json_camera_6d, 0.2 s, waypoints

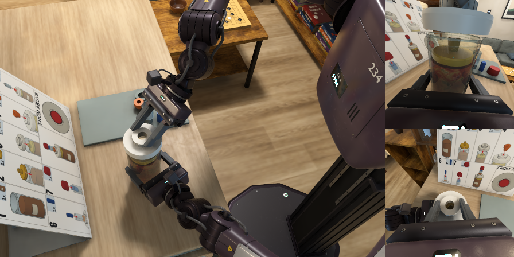R -117 13 819, -60 74 30, -62 -67 41, 46. L -129 89 929, -64 -53 55, 76 -51 40, 85. Base. Camera 884, 6 -56 -83
{"right": {"position": [-0.117, 0.013, 0.819], "rotation": [-0.508, -0.063, -0.859, -0.615, -0.672, 0.413], "gripper": 0.046}, "left": {"position": [-0.129, 0.089, 0.929], "rotation": [-0.067, -0.679, -0.731, 0.761, -0.508, 0.402], "gripper": 0.085}, "base": [0.000, 0.000, 0.000]}

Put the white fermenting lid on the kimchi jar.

{"right": {"position": [-0.118, 0.018, 0.826], "rotation": [-0.507, -0.064, -0.860, -0.615, -0.672, 0.413], "gripper": 0.037}, "left": {"position": [-0.129, 0.088, 0.929], "rotation": [-0.073, -0.683, -0.727, 0.762, -0.508, 0.401], "gripper": 0.076}, "base": [0.000, 0.000, 0.000]}
